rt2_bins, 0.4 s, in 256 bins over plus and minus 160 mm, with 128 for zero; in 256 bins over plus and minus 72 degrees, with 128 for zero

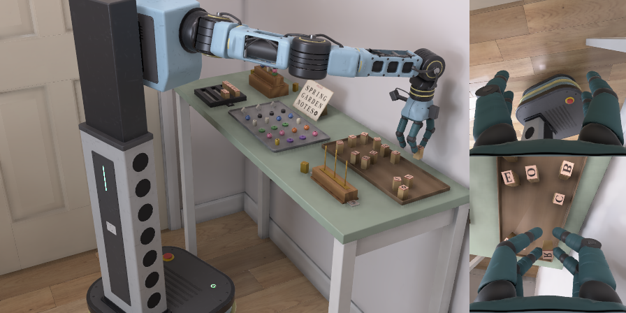R 356 -680 915, 0 3 -100, 99 -12 0, 14, tips 19 -15 131, 19 15 131, -19 16 131, -19 -16 131. L 145 377 465, 0 0 -100, 87 -49 0, 112, tips 19 66 131, 19 -66 131, -19 -66 131, -19 66 131. Base. Camera -977 -1303 1626, 64 61 -47, 69 -73 -1

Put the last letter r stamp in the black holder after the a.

0 134 207 137 127 128 125 224 128 128 128 128 128 128 128 128 128 128 128 128 128 128 128 128 128 128 0 128 128 128 128 128 128 128 128 128 128 128 128 128 128 128
